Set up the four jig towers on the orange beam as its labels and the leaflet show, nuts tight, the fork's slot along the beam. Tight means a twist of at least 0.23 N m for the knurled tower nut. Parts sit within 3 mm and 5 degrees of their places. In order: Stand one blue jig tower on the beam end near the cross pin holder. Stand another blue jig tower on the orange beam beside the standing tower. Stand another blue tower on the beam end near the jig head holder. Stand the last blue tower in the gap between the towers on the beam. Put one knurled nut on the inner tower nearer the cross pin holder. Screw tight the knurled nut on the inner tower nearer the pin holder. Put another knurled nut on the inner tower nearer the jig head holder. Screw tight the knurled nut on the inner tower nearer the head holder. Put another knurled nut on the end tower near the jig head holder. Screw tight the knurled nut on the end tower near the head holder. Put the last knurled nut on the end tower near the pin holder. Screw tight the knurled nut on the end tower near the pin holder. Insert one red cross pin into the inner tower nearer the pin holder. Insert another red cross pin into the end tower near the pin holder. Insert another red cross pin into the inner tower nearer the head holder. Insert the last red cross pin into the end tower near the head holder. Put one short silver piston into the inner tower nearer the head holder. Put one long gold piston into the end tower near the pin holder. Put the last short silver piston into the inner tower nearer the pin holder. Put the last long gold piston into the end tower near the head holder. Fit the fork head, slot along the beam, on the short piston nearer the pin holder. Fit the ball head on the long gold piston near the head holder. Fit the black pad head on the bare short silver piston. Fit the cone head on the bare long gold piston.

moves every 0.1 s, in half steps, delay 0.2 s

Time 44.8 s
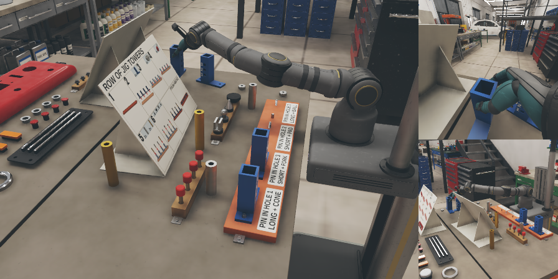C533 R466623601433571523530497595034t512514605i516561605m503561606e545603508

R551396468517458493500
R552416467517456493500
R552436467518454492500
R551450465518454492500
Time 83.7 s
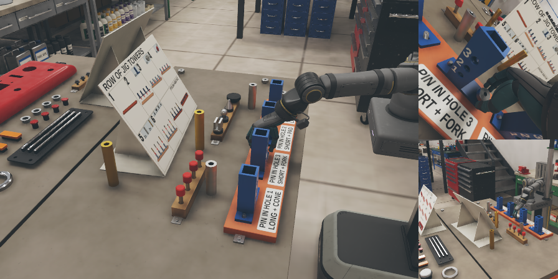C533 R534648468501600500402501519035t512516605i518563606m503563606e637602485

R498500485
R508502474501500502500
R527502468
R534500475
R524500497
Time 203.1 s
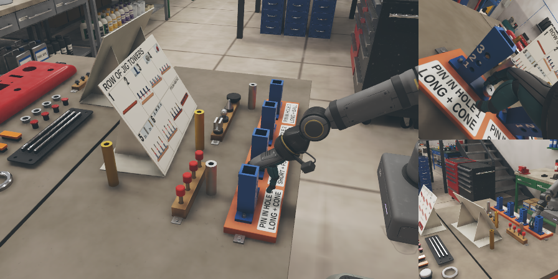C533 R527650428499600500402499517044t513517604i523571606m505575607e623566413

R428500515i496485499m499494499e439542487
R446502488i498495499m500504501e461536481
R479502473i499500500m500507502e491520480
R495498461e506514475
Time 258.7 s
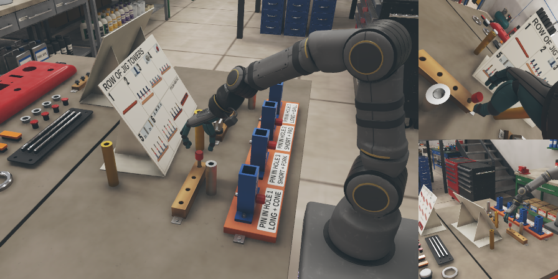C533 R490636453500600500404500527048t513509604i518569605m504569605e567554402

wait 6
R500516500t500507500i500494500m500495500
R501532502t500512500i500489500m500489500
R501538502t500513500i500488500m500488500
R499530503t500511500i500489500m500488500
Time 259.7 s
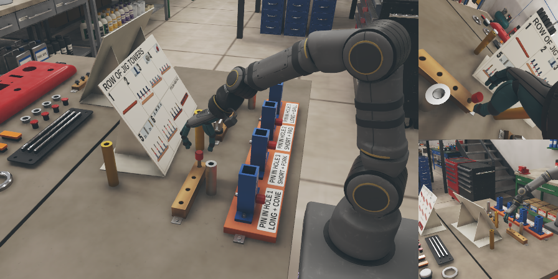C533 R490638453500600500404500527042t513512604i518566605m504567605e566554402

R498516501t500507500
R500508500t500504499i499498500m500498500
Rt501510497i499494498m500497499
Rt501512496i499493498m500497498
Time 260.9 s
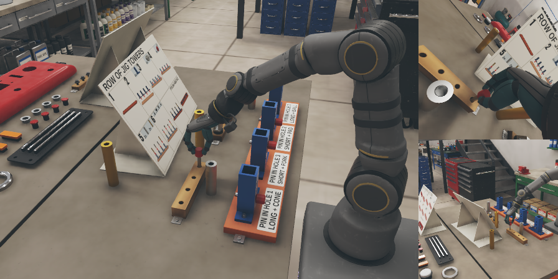C533 R490638453500600500404500527015t513526604i518553605m503554605e567554402

hold
hold
hold
R523490519496506509500t501515495i500490496
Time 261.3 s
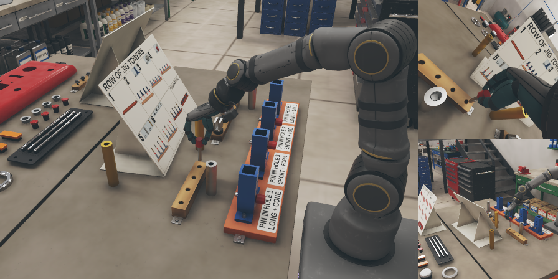C533 R490632453500600500404500527015t513526604i517553605m503553605e568554401

R546482538492512521500i500489496
R571474558489518532500t500516494
R581472566486522536500m501494498
R586472570486524539500
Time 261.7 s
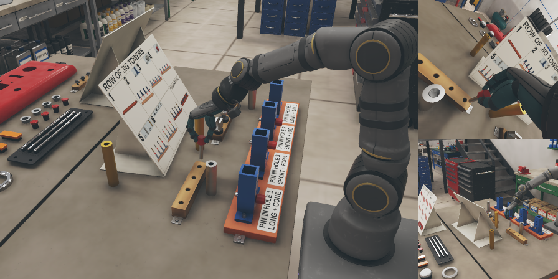C533 R494630457493600498405494531015t513526604i518552605m503553605e572553400

R587472572486524539500
R587472572487524540500t502517495
R588470571487524540500t502517494i499489496
R588472571486524539500m500493497
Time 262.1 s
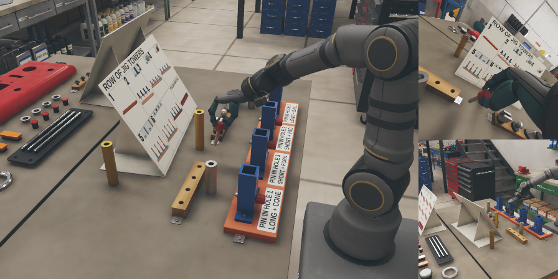C533 R507626468471595492413477544015t512526604i518552605m504553605e576553400

R588472571486524539500t502518494i499488496
R586472570486524539500
R586472570486524539500
R586474567486524539500
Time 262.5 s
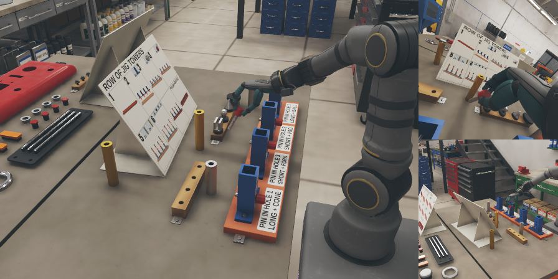C533 R521621479449586491427463558014t512526604i518552605m503553605e575553404

R587474569487524540500
R586476567487524540500
R585480568487524540500
R585490568486524539500
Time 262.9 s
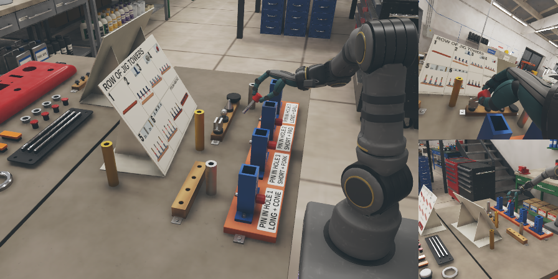C533 R535616490430571493445453570014t512526604i518552605m503553605e573556413

R585500568484524540500
R586510567484524540500
R586518567487524540500
R586524567487524540500
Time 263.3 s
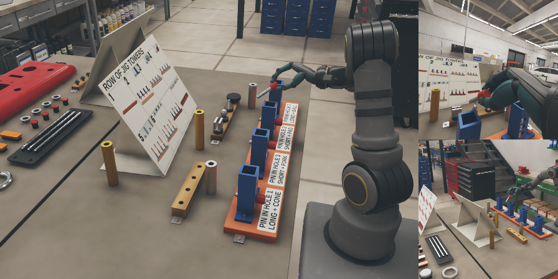C533 R549613501415553498467450580014t512526604i518552605m503553605e573561425

R585526568487524540500t503518494
R583530565487524540500
R578536561486526539500
R567550554486526539500
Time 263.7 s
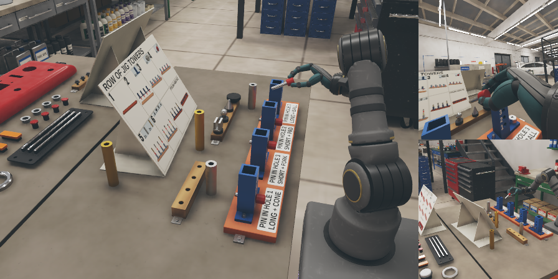C533 R563616513406533507489451587014t512526604i518552605m503553605e577571438

R554566545486524539500e525564550
R540578537486524536500
R529582529487522533500
R509566523490516527500
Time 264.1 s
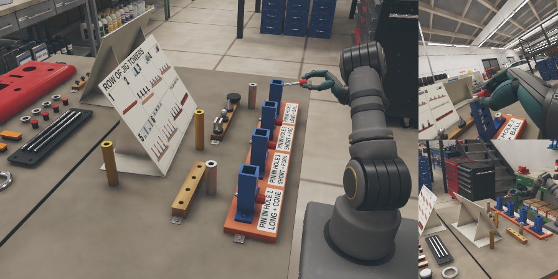C533 R575624522402512518511458590014t512526604i518552605m503553605e582581447

R491546517494510517500
R485522509
hold
R494502501498502501500
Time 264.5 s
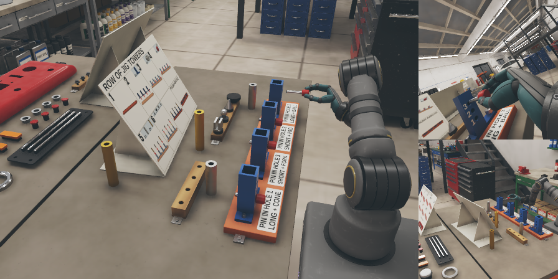C533 R577634526403499526525465590014t512526604i518552605m503553605e584588451

hold
hold
hold
hold
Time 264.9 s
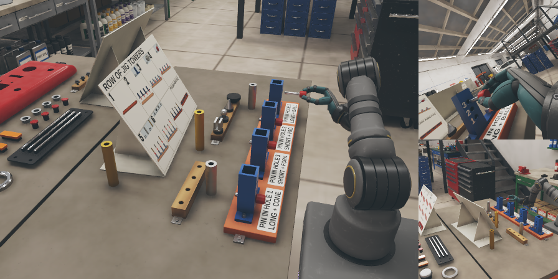C533 R576635526404498527526466590014t512526604i518552605m503553605e583588451

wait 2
R497498499501500502500
R496496498501502502500
R486498499
R474498504
R457500509
R445500514
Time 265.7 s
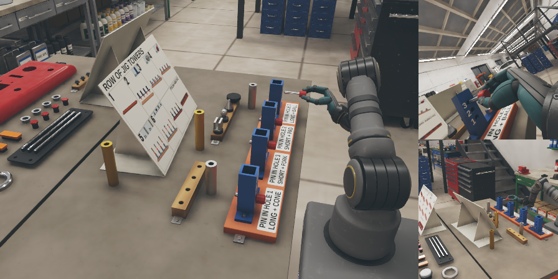C533 R575635526404497528527466590014t512526604i518552605m503553605e582587450

R440500517
R444498515
R456498512
R466498509
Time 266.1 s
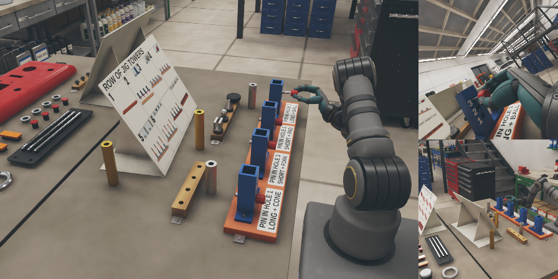C533 R567635529404497528527466590014t512526604i518552605m503553605e579587450

R479500503
hold
hold
Rt503514496i499491497m500495499
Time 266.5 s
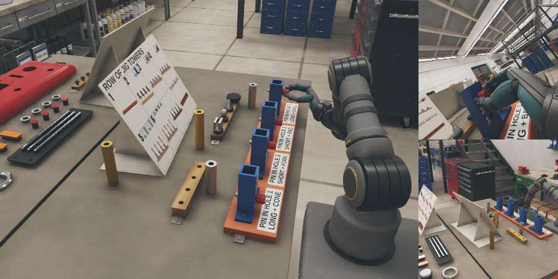C533 R562635530404498528527466590014t512526604i518552605m503553605e578587450

R497500499t501505499i500497499m500498500
Rt500499500i500501500m500501500
Rt500499500i500501500
Rt500498500i500502500m500502500
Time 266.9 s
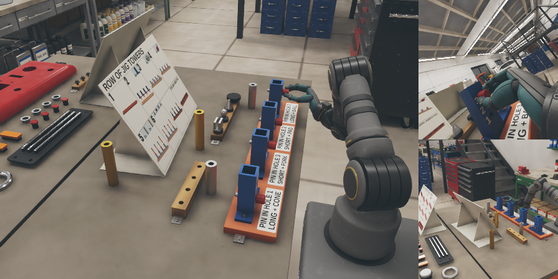C533 R562635530404498528527466590016t513525604i518553605m503553605e578587450

R500498500t500498500i500502500m500503500
R514494496500500496500t500494500i500506500m500506500
R526486494498498489500t500489500i500511500m500511500
R524470497497498479500t500485500i500516500m500515500
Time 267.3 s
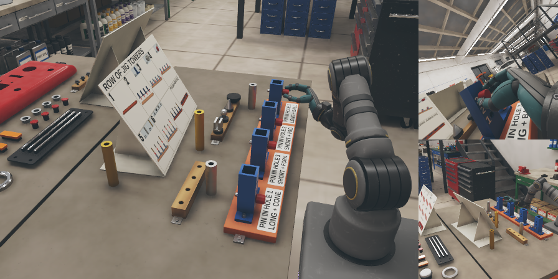C533 R562635530404498528527466590021t512523604i518555605m503556605e578587450

R509456504494496466500t500487500
R493446509493496457500m501507500
R486442511491496454500
R480442514492496451500
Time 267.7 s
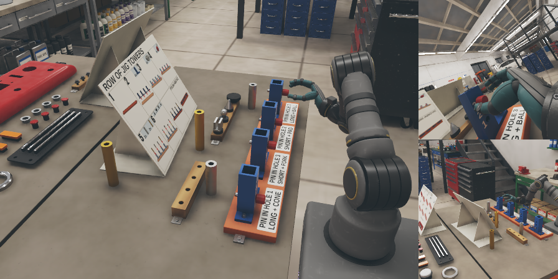C533 R565630530404510526521465591050t512508604i518571605m503571605e577580446

R477444516492496451500
R472452519492496451500
R467458522490496452500
R461466525490496452500
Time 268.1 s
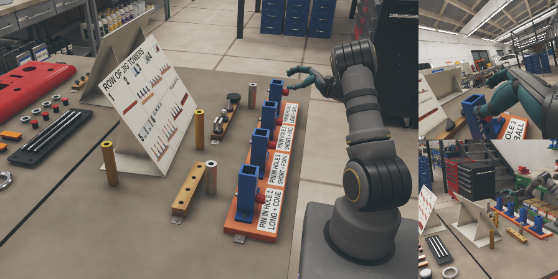C533 R562622532410537523509465593054t512506604i518572605m504572605e573572439

R456474528492496451500
R453484530492498451500
R450490534493498453500
R450494534493498453500e458514504
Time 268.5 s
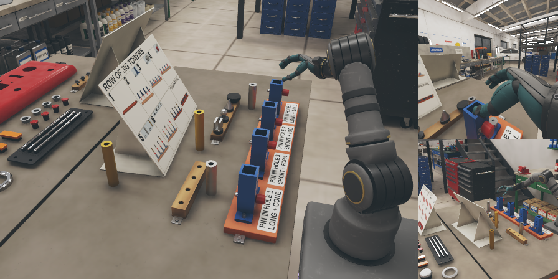C533 R556618536423561517498470595054t512506604i518572605m504572605e569569436

R449500535493496453500
R449504532492496451500
R448510531492496451500
R452516529492496451500
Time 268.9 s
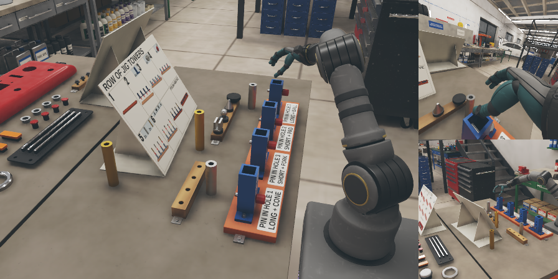C533 R549618542441580513489476596054t512506604i518572605m504572605e562573437

R455522529493496453500
R456528528493496453500
R458534527493496453500
R460538526492498451500
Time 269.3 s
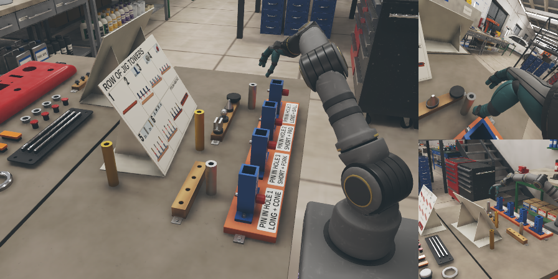C533 R542621546465593507481486597054t512506604i518572605m504572605e556580441

R460542523491498454500
R469544518494498462500
R477544512496498474500
R487530505498498485500
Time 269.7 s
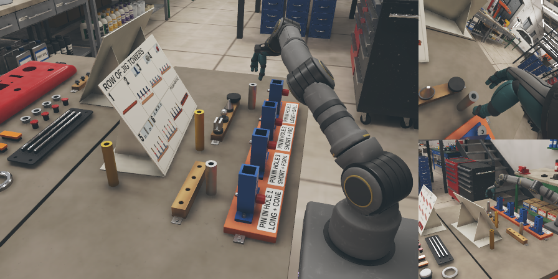C533 R537627551491600502477496597054t512506604i518572605m504572605e555593448

hold
hold
hold
hold
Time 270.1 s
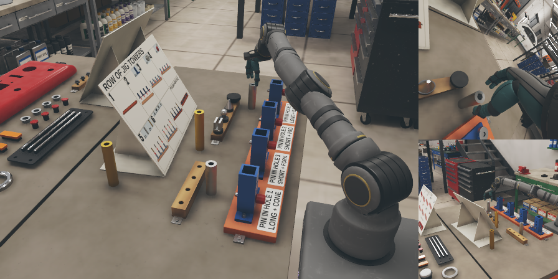C533 R535632552500600500476500597054t512506604i518572605m504572605e555597450

R500520500t500504500i500497500m500497500
R501536502t500510500i500491500m500492500
R500542500t500513500i500488500m500488500
R500534500t500512500i500488500m500488500
Rt500510500i500488500m500488500
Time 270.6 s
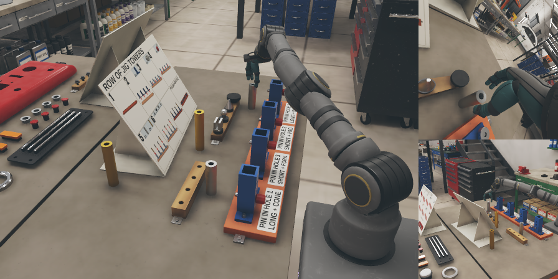C533 R535636552500600500475500597044t512511604i518567605m504567605e554598450

R500508500t500510500i500490500m500489500
Rt500501500i500495500m500495500
Rt501503499m500499499
Rt501513496i499491497m500497498
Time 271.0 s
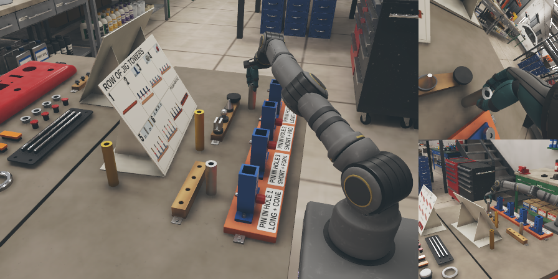C533 R535639552500600500475500597023t512520605i518556606m504555606e553598450

R499500498t502523493i499486495m500494497
R499492498t502524492i499484494m500492497
R500480500t502524492i499483494m500491497
R500462500
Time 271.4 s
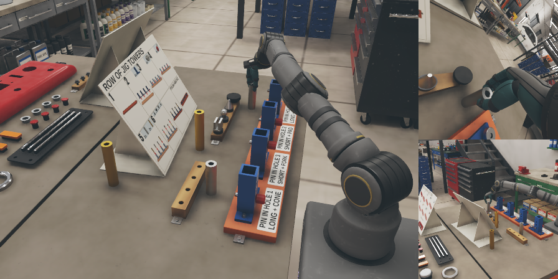C533 R535639552500600500476500597021t513521604i518555605m503554605e553598449

R500448500
R501456497
R501470497
hold
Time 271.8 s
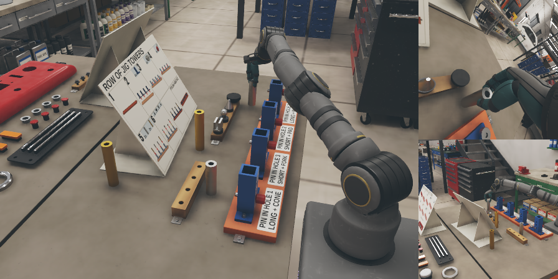C533 R535633552500600500475500597021t512521604i518554605m503554605e556597451

hold
hold
hold
hold
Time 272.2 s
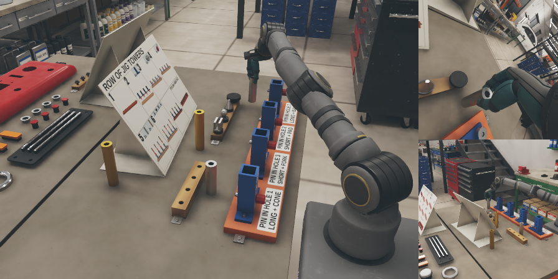C533 R535632552500600500476500597021t512521604i518554605m503554605e556597451

hold
R499496498
hold
hold
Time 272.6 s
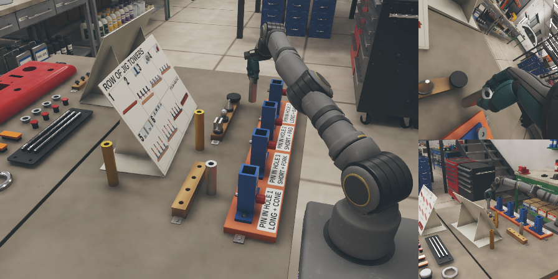C533 R535632552500600500476500597021t512521604i518554605m503554605e556597451

R500488493500498500500
R501478486500494500500
R501462474500486500500
R501444462500480500500
R504426449500474500500
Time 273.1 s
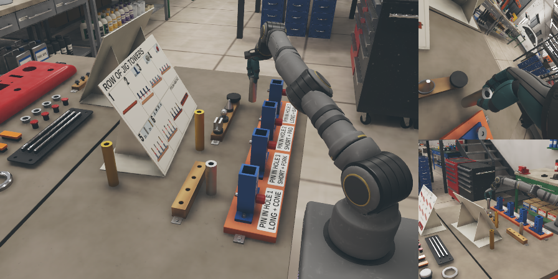C533 R535630551500600500474500597021t512521604i518554605m503554605e555594449

R505410434500468500500e487424447
R509402420500462500500e492420440
R510402411500460500500e500418433
R510414399500458500500e506416424
